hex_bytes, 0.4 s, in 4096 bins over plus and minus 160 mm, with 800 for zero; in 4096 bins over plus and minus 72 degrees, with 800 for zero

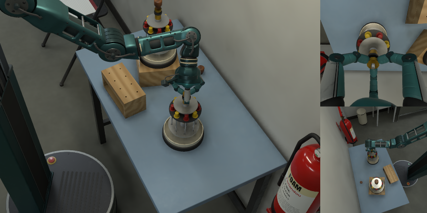R 110 1259 1038, 1 100 1, 5 -1 100, 21, tips 0 -20 135, 16 9 135, -16 9 135. Base. Camera 1503, 1 79 62, 100 -1 0

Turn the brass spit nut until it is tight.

801800805804804B85F418007B782486383183C7AA83E83E800800800
